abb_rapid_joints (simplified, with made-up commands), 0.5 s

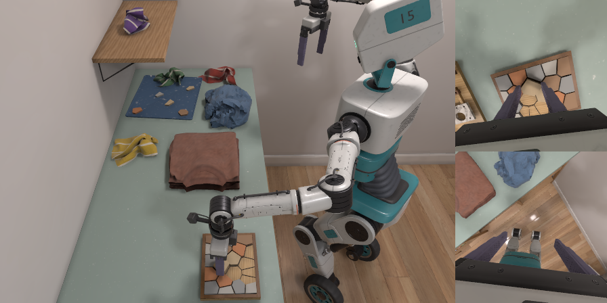R joints 153 8 -115 74 -28 100 -124, 369 -29 374, 0 0 -100, 0 -100 0, 128. L joints 68 119 -83 77 103 -80 -7, 132 737 43, 0 0 -100, 59 -81 0, 55. Torso joints 270. Base. Camera -299 1175 1060, 51 -55 -67, -73 -68 0
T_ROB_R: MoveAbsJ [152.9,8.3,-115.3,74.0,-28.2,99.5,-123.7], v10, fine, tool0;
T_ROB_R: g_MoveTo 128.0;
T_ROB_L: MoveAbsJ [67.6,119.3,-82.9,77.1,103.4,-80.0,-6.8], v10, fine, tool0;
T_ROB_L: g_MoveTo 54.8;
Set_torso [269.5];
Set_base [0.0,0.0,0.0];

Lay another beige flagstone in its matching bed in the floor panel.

T_ROB_L: MoveAbsJ [67.8,119.1,-84.3,77.4,103.5,-78.7,-6.1], v20, fine, tool0;
T_ROB_L: g_MoveTo 45.0;
Set_base [0.1,-0.1,0.0];
